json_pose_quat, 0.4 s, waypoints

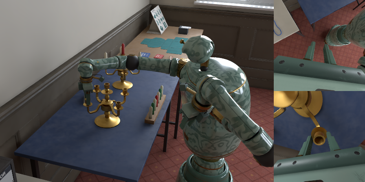R 657 -268 180, -1 -1 -100, -9 100 0, 43. L 334 352 383, 14 -41 -90, -94 -34 1, 26. Base. Camera 747 1217 985, -22 -87 -45, -97 23 3
{"right": {"position": [0.657, -0.268, 0.180], "rotation": [0.004, 0.047, -0.999, 0.002], "gripper": 0.043}, "left": {"position": [0.334, 0.352, 0.383], "rotation": [0.130, 0.798, -0.560, 0.179], "gripper": 0.026}, "base": [0.000, 0.000, 0.000]}

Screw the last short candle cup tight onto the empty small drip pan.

{"right": {"position": [0.657, -0.267, 0.181], "rotation": [0.007, 0.451, -0.892, 0.003]}}
